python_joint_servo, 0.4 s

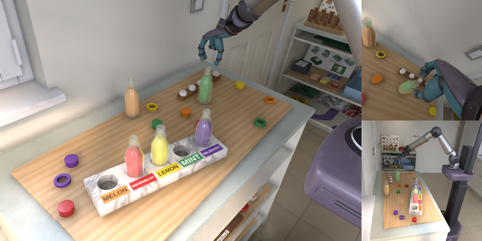R joints 3 44 -26 88 -112 -29 110, 645 -165 1041, 0 1 -100, 100 -3 0, 44, tips 15 17 124, 24 76 126, 7 76 125, -10 40 66, -21 39 60. Torso joints 792. Base. Camera 86 649 1491, 51 -62 -60, -73 -68 7
arm.servo_j([0.047, 0.770, -0.461, 1.536, -1.961, -0.510, 1.928])
arm.gripper.move(0.044)
arm.move_thumb(0.015, 0.017, 0.124)
arm.move_index(0.024, 0.076, 0.126)
arm.move_middle(0.007, 0.076, 0.125)
arm.move_ring(-0.010, 0.040, 0.066)
arm.move_little(-0.021, 0.039, 0.060)
torso.move(0.792)
base.move(0.000, 0.000, 0.000)

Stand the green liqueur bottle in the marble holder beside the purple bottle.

arm.servo_j([0.069, 0.816, -0.444, 1.509, -1.926, -0.486, 1.899])
arm.move_index(0.024, 0.077, 0.125)
arm.move_middle(0.007, 0.077, 0.125)
arm.move_little(-0.021, 0.039, 0.059)
